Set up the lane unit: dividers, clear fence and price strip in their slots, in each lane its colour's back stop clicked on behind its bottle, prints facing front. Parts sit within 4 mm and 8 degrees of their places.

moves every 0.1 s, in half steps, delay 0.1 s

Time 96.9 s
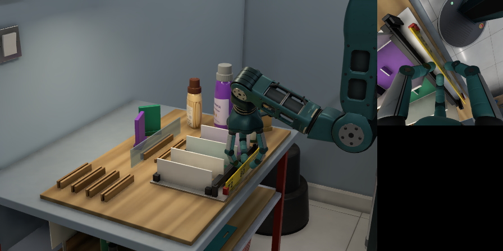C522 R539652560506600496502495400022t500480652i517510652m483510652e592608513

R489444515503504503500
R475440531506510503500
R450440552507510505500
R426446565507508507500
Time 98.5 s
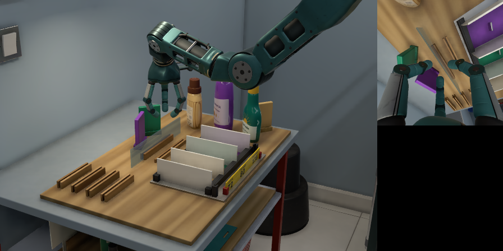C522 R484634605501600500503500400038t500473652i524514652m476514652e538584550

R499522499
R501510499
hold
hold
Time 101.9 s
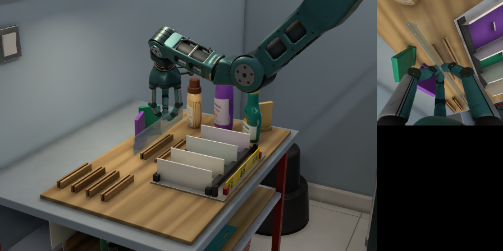C522 R486634603500600501503501400000t500493651i510506653m494503651e540586549

R576458444499502496500
R585464436497502497500
R592472432497502497500
R597478428496502496500
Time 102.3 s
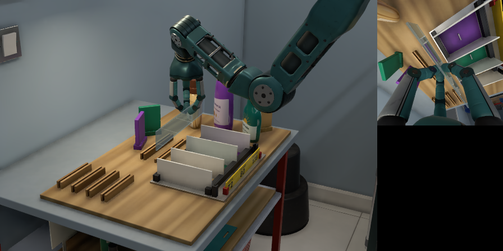C522 R503625590502600500502500400000t500493651i510506653m494503651e550596541

R600486425
R601494427
R595506429496498498500
R586518437
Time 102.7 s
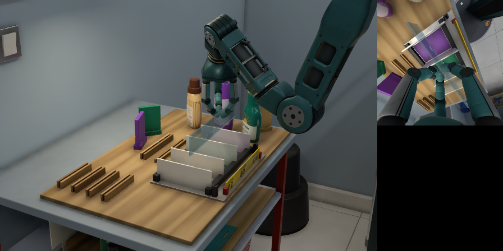C522 R525623574503600499502499400000t500493651i510506653m494503651e565604530

R562536455497498497500
R537550472
R516550488499498499500
R501540499
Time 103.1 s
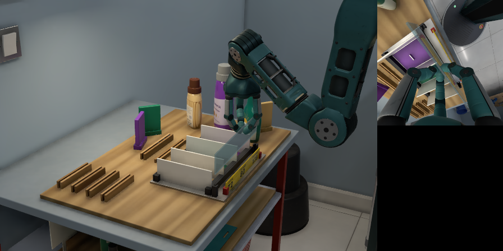C522 R537631565504600498503498400000t500493651i510506653m494503651e581608520

R499524501
hold
hold
hold
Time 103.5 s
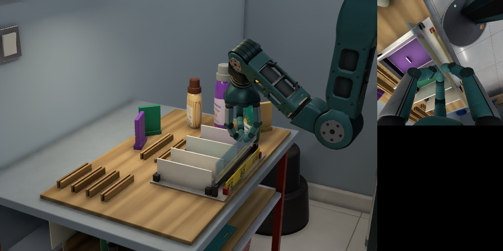C522 R536636565504600498504497400000t500493651i510506653m494503651e584608518

R503500503
R503502506499502499500
R500504503
R499506501501500499500
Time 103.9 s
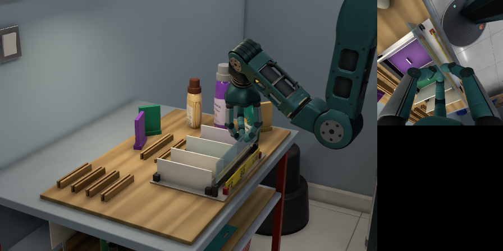C522 R537636566505600497503497400000t500493651i510506653m494503651e584608518

R499508499503500500500
R500508497
R497508494
R495508491
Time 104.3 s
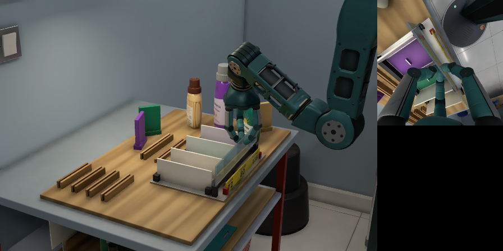C522 R537638566505600498503498400000t500493651i510506653m494503651e585608518

R497508494499500501500
R499512499496500501500
R501520501496500501500
R501526501496500504500
